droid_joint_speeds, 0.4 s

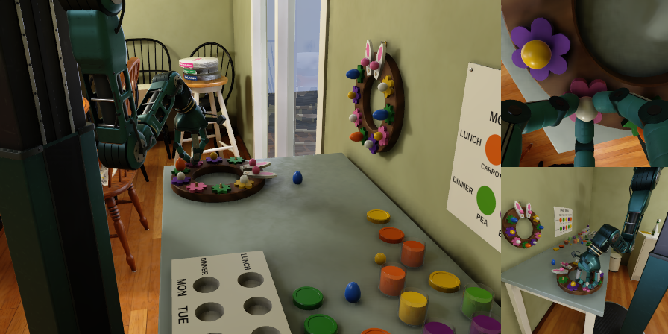R joints -94 0 119 -15 -82 -159, 81 346 46, 0 1 -100, -32 -95 -1, 14, tips 0 -14 151, 15 9 151, -12 7 151. Torso joints 735. Base. Camera 713 -779 521, -35 86 -37, 93 36 -2

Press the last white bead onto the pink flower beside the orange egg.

[-0.01, 0.02, 0.14, 0.00, -0.15, -0.03, 0.87, 0.000, 0.000, 0.000, 0.000, 0.000, 0.000, 0.000, 0.000, 0.000, 0.001, 0.000, 0.000, 0.000]
